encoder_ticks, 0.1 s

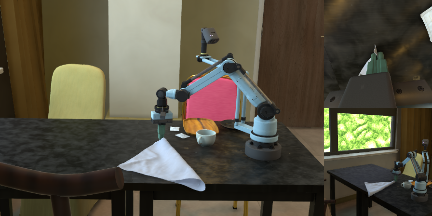R joints 51 45 126 0 90 60, 302 -370 28, 0 1 -100, -93 36 0, 2. Camera 1416 1206 717, -56 -79 -27, -82 57 2
2628,2555,3479,2051,3074,2734,2

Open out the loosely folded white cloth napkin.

2628,2549,3472,2051,3074,2729,42
